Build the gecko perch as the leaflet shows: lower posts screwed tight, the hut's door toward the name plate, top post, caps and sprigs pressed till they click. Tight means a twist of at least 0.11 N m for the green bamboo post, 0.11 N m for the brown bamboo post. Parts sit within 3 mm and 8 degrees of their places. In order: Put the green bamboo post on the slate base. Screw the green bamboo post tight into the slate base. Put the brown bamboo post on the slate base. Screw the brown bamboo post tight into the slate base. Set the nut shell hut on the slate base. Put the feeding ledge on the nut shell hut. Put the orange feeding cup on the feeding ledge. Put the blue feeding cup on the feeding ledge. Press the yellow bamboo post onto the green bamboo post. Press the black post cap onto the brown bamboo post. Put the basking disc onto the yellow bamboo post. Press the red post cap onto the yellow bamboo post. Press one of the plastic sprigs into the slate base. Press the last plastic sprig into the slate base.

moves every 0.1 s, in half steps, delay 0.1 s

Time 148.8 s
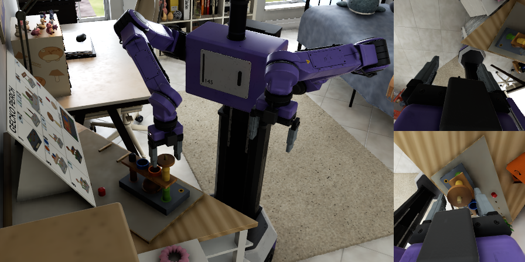C534 R482701507500600500413500451069e455621588 L555662480501600502414500551094e629616532

R451418557496524499468
R433418567496532499500
R418430566493538497500e454490551
R406450557493542497500e453506541
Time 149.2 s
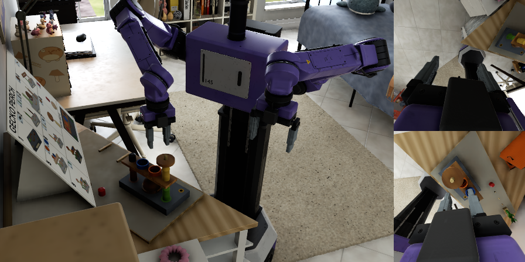C534 R475688514500600497407499462037e449612600 L555662480501600502414500551094e629616532

R395470545493544497500e455518530
R391492533494546499500e464524516
R389510528494546499500e468530503
R396540520494542501500e470540486
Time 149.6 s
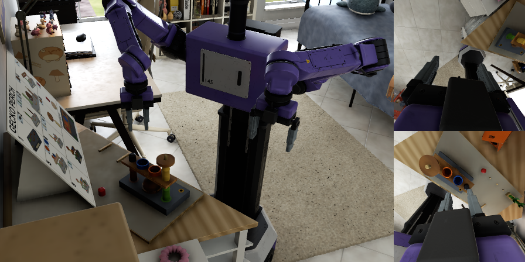C534 R458682522501600493401500486037e441609614 L555662481501600502414500551094e629616532

R407570514494538501500e471550469
R425598504496528501500e476560446
R444616496496522501500e479568431
R457626491497516503500e485576421
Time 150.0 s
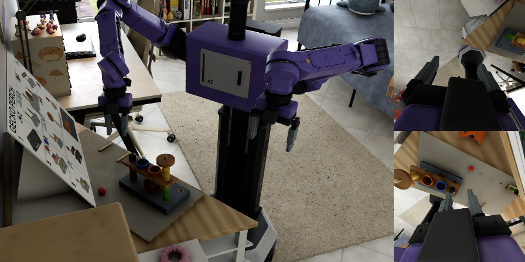C534 R441691524500599489400501509037e435613618 L555662481501600502414500551094e629616532

R463628489497514503500
R463628489497512503500
R465626489498512502500
R467620491497512503500
